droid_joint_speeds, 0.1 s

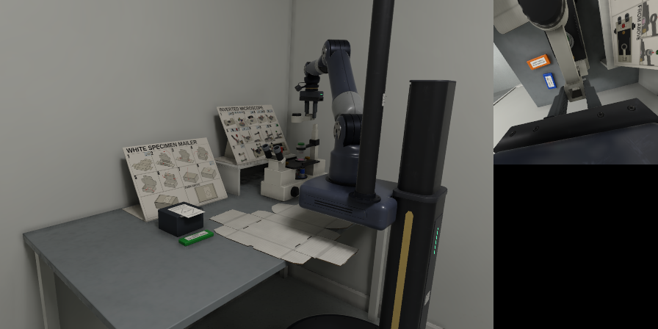R joints 43 47 46 -1 86 -132, 483 -405 1128, 0 -4 -100, 100 -1 0, 32. Torso joints 571. Base. Camera -441 1083 1265, 65 -72 -22, -74 -67 2

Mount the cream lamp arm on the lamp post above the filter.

[0.14, 0.20, -0.27, -0.01, 0.12, -0.15, 1.00, 0.000, 0.000, 0.000, 0.00]
